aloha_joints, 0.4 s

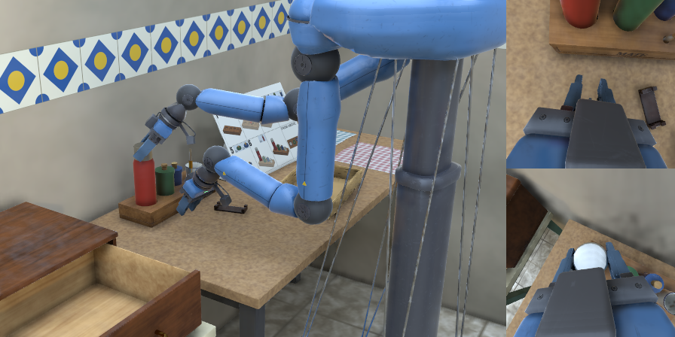R joints -42 52 48 4 -58 -7, 648 316 212, 45 49 -74, 74 -67 0, 56. L joints 7 -7 113 2 -71 -3, 511 261 58, 57 4 -82, 7 -100 0, 32. Torso joints 690. Base. Camera -860 1402 866, 65 -67 -36, -72 -69 0
[0.118, -0.128, 1.979, 0.029, -1.246, -0.049, 0.34, -0.734, 0.910, 0.832, 0.074, -1.010, -0.115, 0.60, 0.690, 0.000, 0.000, 0.000]

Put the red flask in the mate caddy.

[0.119, -0.127, 1.977, 0.030, -1.246, -0.050, 0.34, -0.734, 0.912, 0.812, 0.074, -0.992, -0.117, 0.49, 0.690, 0.000, 0.000, 0.000]
